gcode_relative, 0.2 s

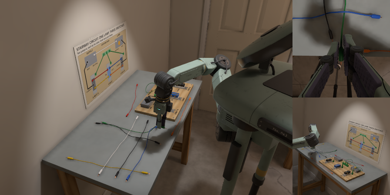R 503 163 106, 5 5 -100, 51 -86 -2, 7. Base. Camera -180 715 823, 69 -48 -54, -58 -81 -2

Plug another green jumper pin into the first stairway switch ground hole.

G91 G1 X7.9 Y14.2 Z44.1 A4.6 B-1.3 C-0.5 S0.0
